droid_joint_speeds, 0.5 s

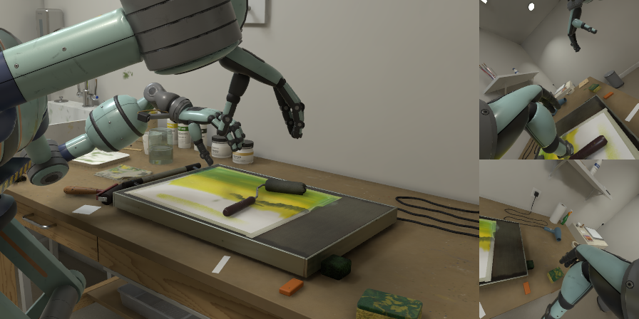R joints 110 12 -87 105 -107 94 -89, 493 58 305, 0 0 -100, 100 0 0, 96, tips 15 -12 123, 21 106 124, 4 106 125, -13 107 122. L joints -12 46 37 119 94 -64 -38, 451 398 181, 46 -27 -85, -65 54 -53, 70, tips 15 -5 124, 21 -89 125, 4 -89 125, -13 -90 122. Torso joints 351. Camera 388 -789 472, 9 96 -25, 100 -8 2

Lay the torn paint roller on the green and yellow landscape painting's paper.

done
